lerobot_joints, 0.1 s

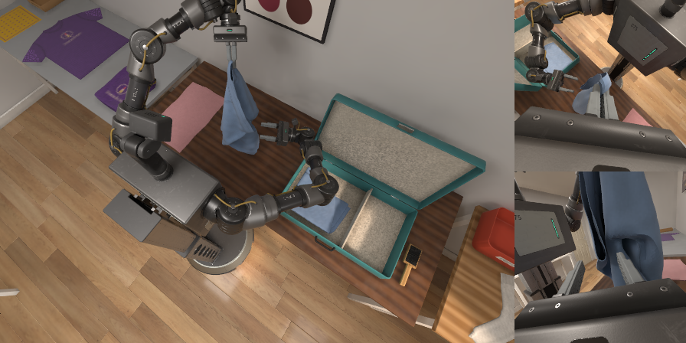R joints 72 39 -92 84 2 76 74, 496 -104 314, -48 86 15, 87 49 0, 59. L joints 137 1 -129 48 -17 113 61, 495 27 636, -54 -35 -76, -54 84 0, 4. Torso joints 778. Base. Camera -15 -450 1261, 31 24 -92, 56 -83 -3
{"right_j1.pos": 72.1, "right_j2.pos": 39.5, "right_j3.pos": -92.1, "right_j4.pos": 83.6, "right_j5.pos": 1.9, "right_j6.pos": 76.1, "right_j7.pos": 74.3, "right_grip.pos": 54, "left_j1.pos": 137.1, "left_j2.pos": 0.9, "left_j3.pos": -129.1, "left_j4.pos": 47.9, "left_j5.pos": -16.9, "left_j6.pos": 113.2, "left_j7.pos": 61.0, "left_grip.pos": 3, "t1.pos": 777.8, "forward.pos": 0.0, "left.pos": 0.0, "turn_left.pos": 0.0}

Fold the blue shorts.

{"right_j1.pos": 71.8, "right_j2.pos": 37.9, "right_j3.pos": -91.3, "right_j4.pos": 86.3, "right_j5.pos": 1.6, "right_j6.pos": 72.6, "right_j7.pos": 74.5, "right_grip.pos": 51, "left_j1.pos": 137.1, "left_j2.pos": 0.9, "left_j3.pos": -129.0, "left_j4.pos": 47.9, "left_j5.pos": -17.0, "left_j6.pos": 113.3, "left_j7.pos": 61.0, "left_grip.pos": 5, "t1.pos": 777.9, "forward.pos": 0.0, "left.pos": 0.0, "turn_left.pos": 0.0}
